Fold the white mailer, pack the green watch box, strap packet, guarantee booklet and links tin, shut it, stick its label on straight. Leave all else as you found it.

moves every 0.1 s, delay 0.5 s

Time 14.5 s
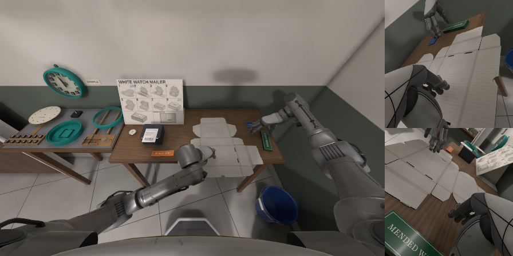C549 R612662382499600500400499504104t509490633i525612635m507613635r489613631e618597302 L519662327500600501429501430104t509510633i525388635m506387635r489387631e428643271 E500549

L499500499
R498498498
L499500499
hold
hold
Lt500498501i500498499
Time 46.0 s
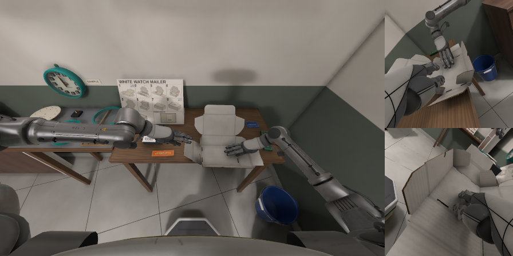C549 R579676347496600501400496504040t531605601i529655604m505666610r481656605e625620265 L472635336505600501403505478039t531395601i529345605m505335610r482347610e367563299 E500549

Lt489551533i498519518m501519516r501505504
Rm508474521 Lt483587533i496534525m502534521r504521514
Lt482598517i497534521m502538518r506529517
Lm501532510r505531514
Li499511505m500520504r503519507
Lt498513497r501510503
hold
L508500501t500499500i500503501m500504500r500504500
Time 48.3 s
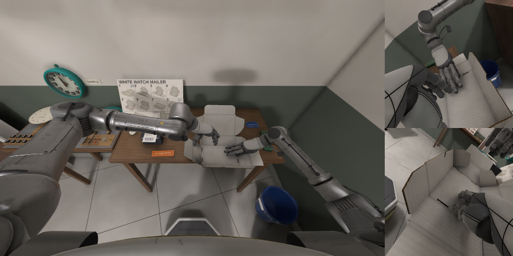C549 R578676347496600501400496504040t531605600i529655604m505666609r481656605e625620265 L521640345502600499401502485085t511499634i525396635m506399635r488398631e411579327 E500549

L503531499t500499500i500501500m500501500r500501500
L501522499i500501500
L500514499t499504500i500499500
L500508499
Rm508473522 L499505499
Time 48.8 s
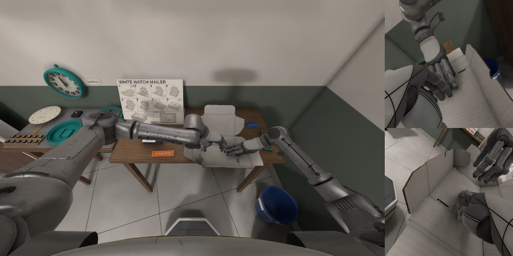C549 R578676347496600501400496504040t530605601i529655604m505666609r481656605e625620265 L530657345501600500401501485073t511493634i525404635m506405635r489404631e420590326 E500549

hold
hold
L498506500t500498500
hold
Rm508472522 Lm501500500
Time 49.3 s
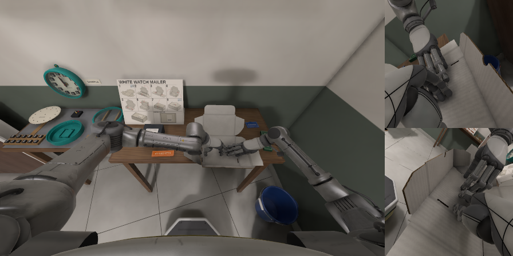C549 R579676347496600501400496504040t530605601i529655604m505666610r481656605e625620265 L532667346502600500401502485070t512493634i525406635m506406635r489406631e423597323 E500549

hold
Lt500497501
Lm500500501
Lt501496501
L497507499
Lm500500501
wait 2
R504502498 Lt501496500
R508494499
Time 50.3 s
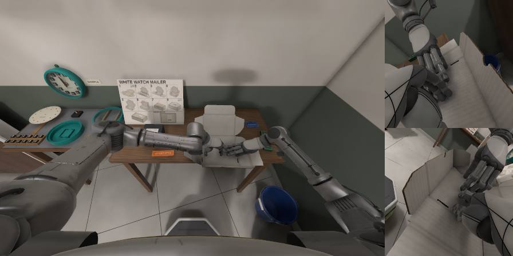C549 R578676348496600501400496504040t530605601i529655604m505666610r481656605e625620265 L532667346501600500401501485071t511493634i525406635m507406635r489406631e423597324 E500549

R518487501499498492500m507474520 Lm500501500
R529484502499499493500m504477517
R540482504499500494500m501481513 Lt501495500
R546481505499501495500
R547481507m500497502
R544482510500501497500m494517489
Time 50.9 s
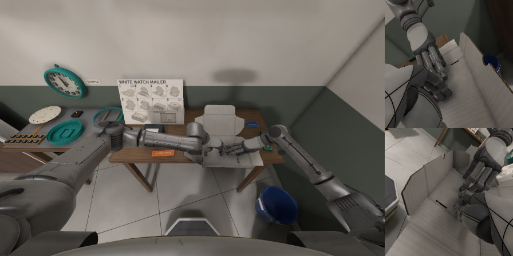C549 R580673348498600501400498503036t530604601i529655604m510659617r481656605e626619266 L532667346501600501401501485070t512493634i525406635m507406636r489406631e423597324 E500549

R538484516500502497500m493522484
R531487522500502496500m493519486 Lt501493501
R520489532500501496500m497511490
R511492539500500495500m499508492
R501497542500500494500
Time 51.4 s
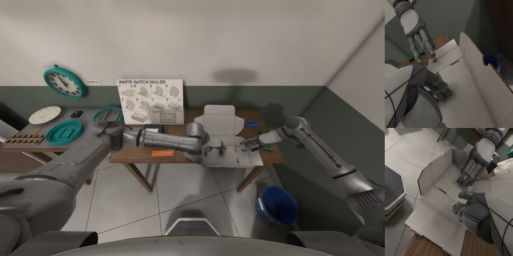C549 R601664350503600500400503504026t530604601i529655604m512638632r481656605e633610267 L531667346501600501401501485071t511493634i525406635m507406635r489406631e422597324 E500549

R494501539500500494500
R487508527500500496500 Lt501493500
R483515513500500497500 Lm499501501
R481519497501501499500 L498508499
R481517485501501501500
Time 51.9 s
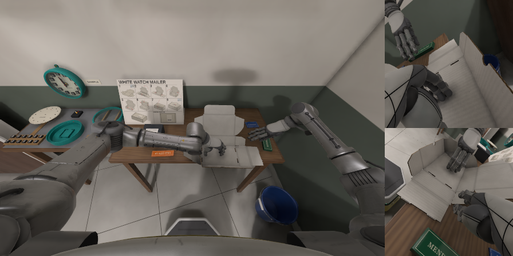C549 R614659366509600499401509506039t530604601i529655604m505664612r481656605e632602279 L531667346501600501401501485070t511493634i525406635m507406635r489406631e422597324 E500549

R486512474501501504500 Lt501492500
R490505469501502506500
R492499466501503507500
R490495466500503507500 Lt501491500
R486493468500503506500i502500500
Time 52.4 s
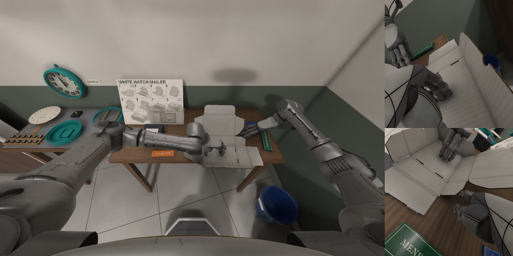C549 R607665373514599499401514507040t530604601i529655604m505666610r481656605e624603291 L532667345501600501401501485071t511493634i525406635m506406635r489406631e423597323 E500549

R481494471500503505500
R475496477500503504500 Lt502490501
R471499483500503502500
R470503490500503501500i499500500
R470507495500503500500m501502498 Lm500501500
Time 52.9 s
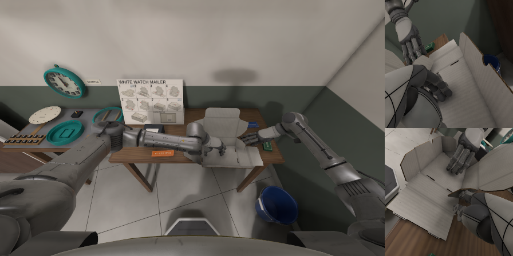C549 R600666356503600500401503513040t530604601i527654605m505666610r481656605e631610270 L531667346501600501401501486071t511493634i525406635m506406635r489406631e422597324 E500549

R474508499500502500500m501501498r500499501 Lt502490500
R481508501500501500500
R491504502m500499501r500499501
R501500501m499499500r501499501 Lt502489500
R514494500500499500500m499499500e503497500
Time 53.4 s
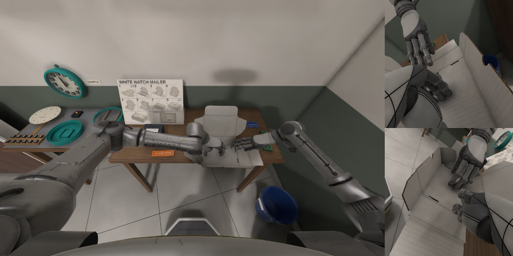C549 R586666348500600500402500519040t530604601i529655605m505666610r481656605e630615262 L531667346501600501401501486070t511493634i525406635m506406636r489406631e423597324 E500549

R524491498500498500500r500499502
R533492495500498500500m500505494
R538495492500498500500m500506493r499502499
R540499484
R538503476
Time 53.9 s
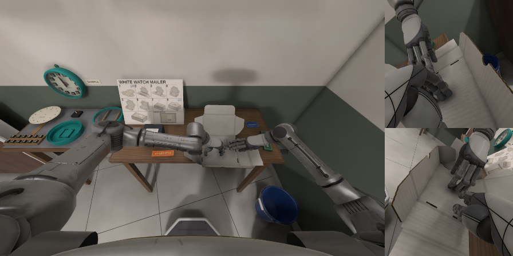C549 R584667349500600500402500519038t530604601i529655605m505661616r482655606e629616263 L532667346501600501401501485070t512492634i525406635m507406635r489406631e423597324 E500549

R534507468499502500500m500499500r500501498 Lm500502501
R529508462499503499500r500502498 Lt502488500
R522507457500504499500m500499500
R515505456500504500500m500506493r500502498
R506504454499504500500
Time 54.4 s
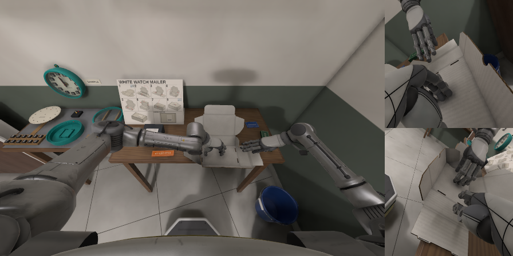C549 R601666344499600501401499517038t530604601i529655605m504663614r481657605e635611258 L531667346501600501401501485070t512493634i525406635m507406635r489406631e423597324 E500549

R498504454499504500500
R489505457500504500500r500501499e496498457
R482505464500503500500m500499500e493502464
R476505478
R474505493
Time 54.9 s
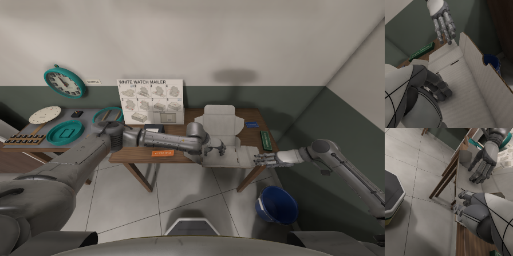C549 R613669321500600501403499523038t530604601i529655605m504662615r481658604e641606233 L531667346501600501401501485070t512492634i525406635m507406635r489406631e422597324 E500549

R478502509499499500500m500506493
R485498519499497500500 Lt502488499
R492493528500496500500r500498502 Lm499503500
R496489532500495500500
R496487534500493500500m500499500 Lt502488500
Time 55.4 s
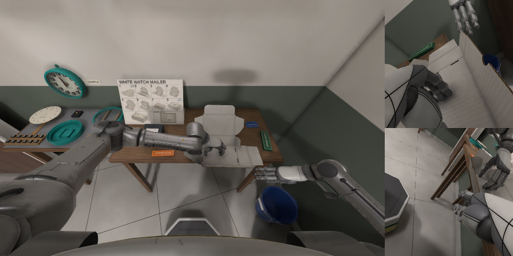C549 R606672306500600501404500528037t530604601i529655605m504659618r481659603e639606218 L531667346501600501401501485070t512492634i525406635m507406636r489406631e423597324 E500549

R493488533500493501500r497500499
R487491531501493501500
R481493528501493500500m500506493
R476496524500493500500 Lm500503501
R474499519500493500500m499508491 Lt502488501
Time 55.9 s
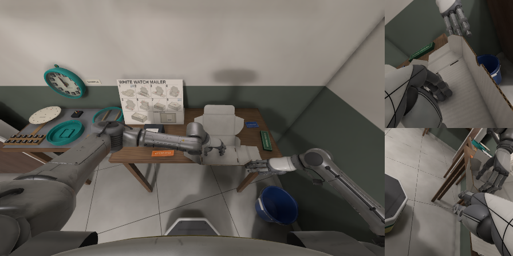C549 R600669318500600500402500521039t530604601i529655605m504663613r483656606e639609229 L531667346501600501401501486069t512491633i525406635m506406635r489406631e423597324 E500549

R473503512500494500500m500505493r501501500
R475505506500495500500m500500499
R481505501500496500500i501501498r501500500 Lt502489500m500503500
R487504498m500499500 L498508499
R497501497501500500500m500504494
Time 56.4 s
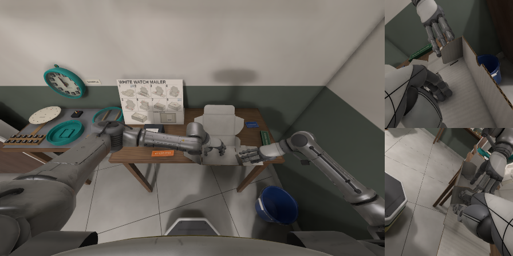C549 R592666333500600500400500508038t530604601i529654606m505663614r480656605e637611249 L531667346501600501401501486069t512491633i525406635m506406635r489406631e423597324 E500549

R507498497501502500500i501500500 Lt502490500
R519495496500505500500i501501500e505497490
R527493494499508500500
R530492490497511500500i501500501
R529493488496515501500i501501499
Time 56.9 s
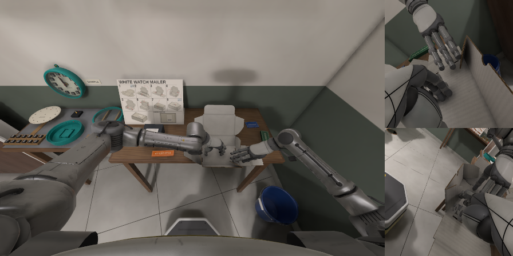C549 R582668334499600500400499501037t530604601i529655604m505660617r481656605e633614255 L531667346501600501401501485069t512491634i525406635m506406635r489406631e423597324 E500549

R524494487494519502500i500499501 Lt502490500
R518496487493521502500i499499501
R514496489492521502500 Lt502491500
R510497492493519502500
R506498495495514502500
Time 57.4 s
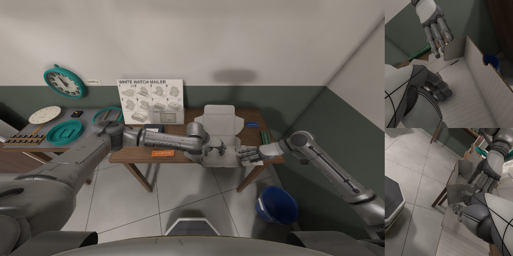C549 R595665331498600497402499517039t530604601i530656604m505662615r481656605e637611246 L531667346501600501401501485069t512491634i525406635m506406635r489406631e423597324 E500549

R503498497497508501500
R501499498498504500500
R500499499
hold
Lm501503500
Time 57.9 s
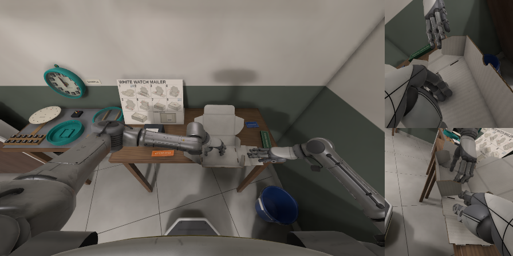C549 R602663326492599487412499548038t530604601i529655605m505662615r481656605e639609238 L531667346501600501401501485069t512491634i525406635m506406635r489406631e423597324 E500549

Lt501491500
hold
R500500500 Lm500503500
R500500501 Lt501492499
hold
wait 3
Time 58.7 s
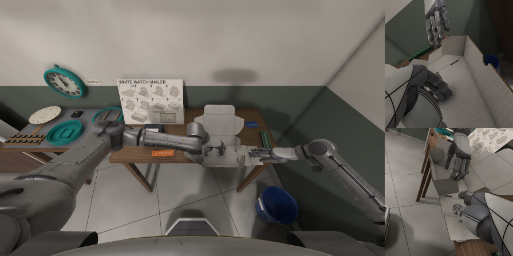C549 R603663325491598485415500553038t530604601i529655605m505662615r481656605e639609236 L531667346501600501401501485068t512491634i525406635m507407635r489406631e423597324 E500549

Rt499497503i500499500 Lt501492501m500502501
Rt493471523i499497502m500502496r501499501
Rt485427535i498495503m501494499r503496502
Rt480388523i497491506m502485499r505495501 Lm499501501
Rt482390499i497491505m502482499r506490502
Rt489421482i498493503m501488496r505495499
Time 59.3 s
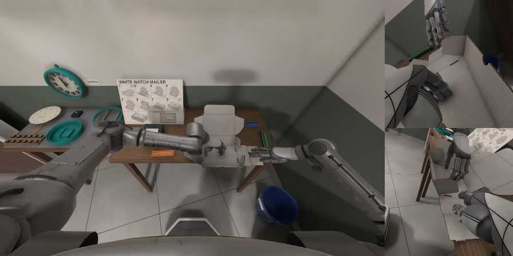C549 R603663325491598485415500553038t530604602i529655605m505662615r481656605e639609236 L531667346501600501401501485069t512492633i525406635m507407635r489406631e423597324 E500549

Rt495460481m500495497
Rr501497500
Rt499493493
Lt501492501m499500500
hold
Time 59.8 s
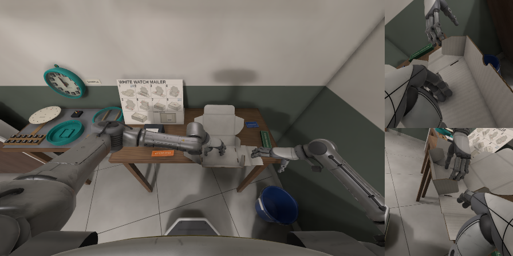C549 R603663325491598485415500553104t508487631i525644612m506646615r487648608e639609236 L531667346501600501401501486069t512492634i525406635m507407635r489406631e423597324 E500549

hold
R496499508496507505500
R492498519490517511500 Lm500499500
R490497526486523515500 Lt501493500
R490496527486524517500
R488497526486524517500 Lm501499500
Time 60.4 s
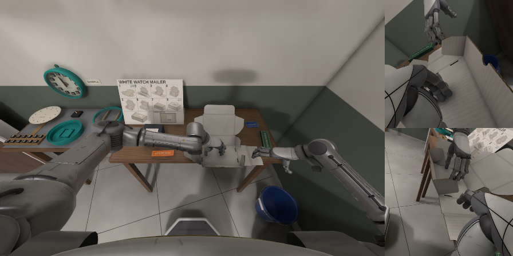C549 R603663325491598485415500553104t506461615i525642612m506643612r489643608e639609236 L531667346501600501401501486068t512491634i525406635m506407635r489406631e423596324 E500549

R486499526487524517500
R481501526488522519500 Lt501494500m501499501
R476503525489521521500
R470506524491519521500
R466508522493517520500 Lm500499501
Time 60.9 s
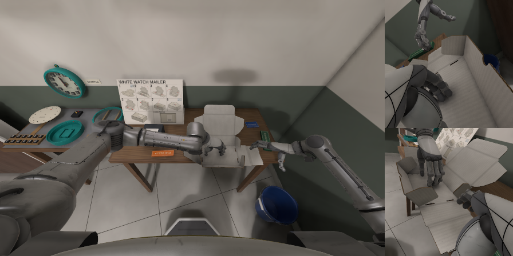C549 R598662335462589474437496578104t506461615i525642612m506643612r489643608e634615244 L531667346500600500401500486068t512491634i525406635m506407635r489406631e423596324 E500549

R465508518495514517500
R466506513496512514500
R469504506498509509500 Lt501495500
R473502501499506505500
R479500495500503502500 Lm500498501
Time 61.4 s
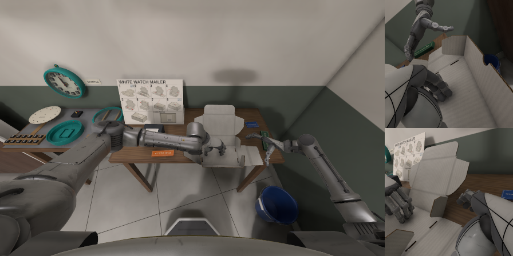C549 R584662349425563479471498596104t506461615i525642612m506643612r489643608e623625249 L531667346501600501401501485068t512491634i525406635m507407635r489406631e423597324 E500549

R484500490500502500500
R489500486
R494500483500501500500
R496499483500502500500
R497500484500503500500i501500501e494504480
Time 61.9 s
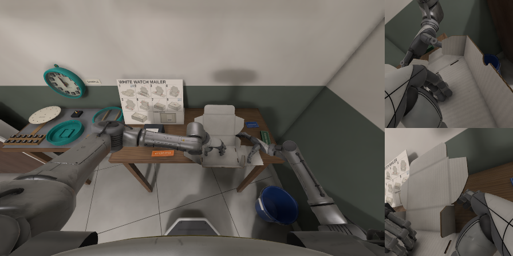C549 R568664354412547489488500599104t506461615i524642612m506643612r489643608e614633247 L531667346501600501401501485069t512491634i525406635m506407635r489406631e423597324 E500549

R495500487500504500500i501499501
R494500491500506500500 Lt501495500
R495500495500506500500i500497502 Lm500497500
R496500498500505500500m500499501r500499501
R497500499i499497503r500498502
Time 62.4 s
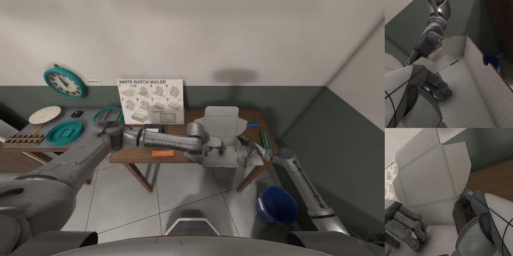C549 R565664347412547492491500600104t506461615i525643611m506643612r489643608e614634239 L532667346501600501401501485069t512491634i525406635m506407635r489406631e423597324 E500549

Ri499498502r500499501 Lt501496501m500497501
R498499500t500501501r500497503
R498499501t499506505i499495503m500498501r500495505
R498499501500501500500t499512509i499492505m500496502
R498499501t498515510i499491506m500496502 Lm500496501
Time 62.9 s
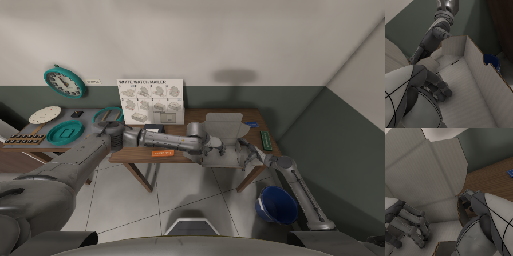C549 R563664344412547500500500600104t506461614i526643611m506642612r489643608e610636231 L531667346501600501401501485069t512491634i525406635m507407635r489406631e423597324 E500549

Rt498515509m500497501
R497500501t498514508i500492505m500496502r500498502
Rt498513507i500492505m500496503r500497503
R496500502t498514507i500491506m500494505r500495505
Rt498514507i499492506r500495504 Lm500495501
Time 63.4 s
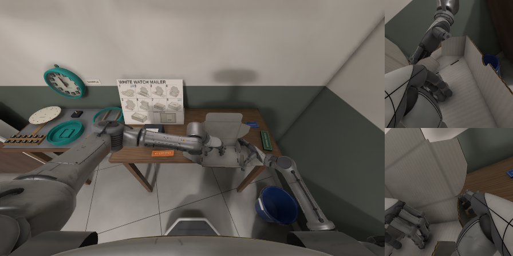C549 R563664344412547500500500600104t506462616i525641613m506640614r489638613e610636231 L531667346501600501401501485069t512492634i525407635m507407635r489406631e423597324 E500549

Rt498514507i499493505m500496503
Rt498514507i500493504m500497502r500497502
R495501501501502500500t498514507i500494504m500497503
Rt498513506m500497502 Lm500495501
R494501501t498511505i500494503m500497502r500499501
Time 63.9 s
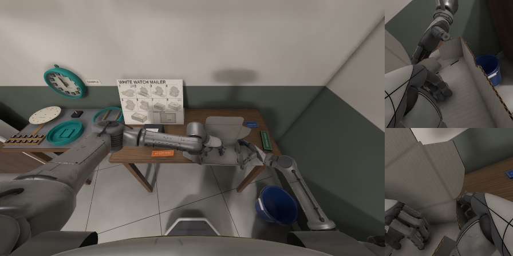C549 R563664345412547500500501600104t506469621i525633618m506634618r489634617e610636232 L531667346501600501401501485069t512492634i525407635m507407635r489406631e423597324 E500549

Rt498505502i500497502m500499501 Lt501495500
R494501501t498499499i499500500m500501500
R494500501t498497496i500502499m500502499
Rt498496498i500496503m500498502r500498502
R498499501t498501502i501492506m500495504r500494504
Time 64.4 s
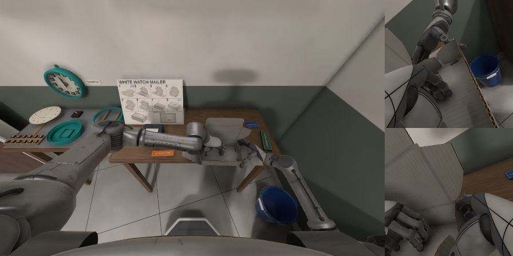C549 R563663345412547500501500600104t507475625i525629622m506630622r489630621e610636232 L531667346501600501401501485069t512492634i525407635m507407635r489406631e422597324 E500549

Rt498502502i501490507r500497501
R498499501t498508504i501492505m500496503r500498501 Lt501496500
R497500500500500500500t498511504 Lt501496500
R497500500t498511504i501493503r500499501
R497500500t498512504i501493503r500498501
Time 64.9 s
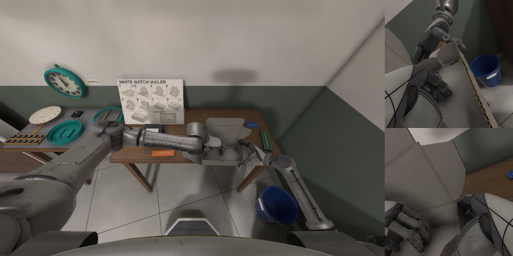C549 R563663345412547502502500600104t508479627i524631621m506631622r489629621e610636232 L531667346501600501401501485069t512491634i525407635m507406635r489406631e423597324 E500549

Rt498512504i501492503m500498501r500497501
R497499500t498512504i500492503m500497501
Rt497513504i500492504m500496501 Lt501496501
Rt497514505i500492504
Rt497515505i501491504r500497501
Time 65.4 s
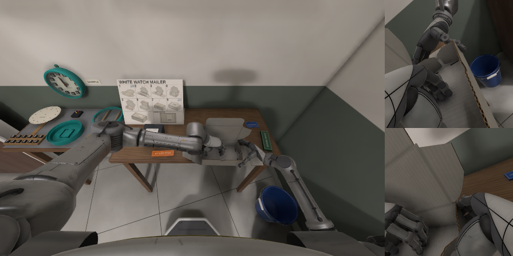C549 R563663346412547502503500600104t507476627i524628625m506626626r489626624e610636232 L531667346501600501401501485069t512492633i525407635m507406635r489406631e423597324 E500549

Rt497517505i501490504m500496501 L498501499
Rt497517505 L497491499i500501500m500497501r500501500
Rt497517505 L497477499t500498500i500502500m499500500r500503500
Rt497516505 L495465499500501499500t500489499i500508500m500507499r500505500e492475510
Rt497515505r500497502 L490461499500502500500t500501499i500501500m500500499r500501500
Rt496515505i500492504 L483461500500503500500t500499500i500502500m501501500r500502500
Rt496515504m499496501r500496502 L473465501500504500500t500502500i500502500m500503500r500504500
